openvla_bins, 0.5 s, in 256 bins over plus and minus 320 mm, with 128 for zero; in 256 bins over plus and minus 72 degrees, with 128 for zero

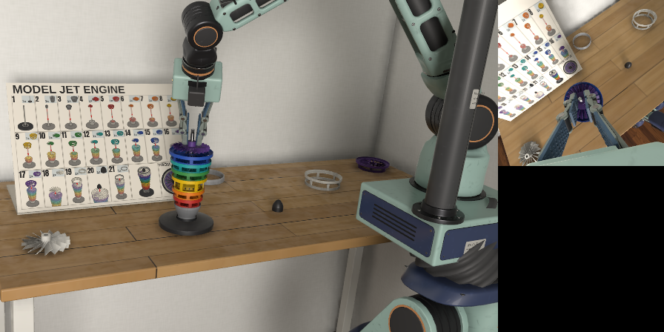R -122 -67 1283, -13 67 73, 99 6 12, 16. Base. Camera 1300, 10 -95 -30

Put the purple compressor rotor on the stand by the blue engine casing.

128 131 129 128 128 128 64 128 128 128
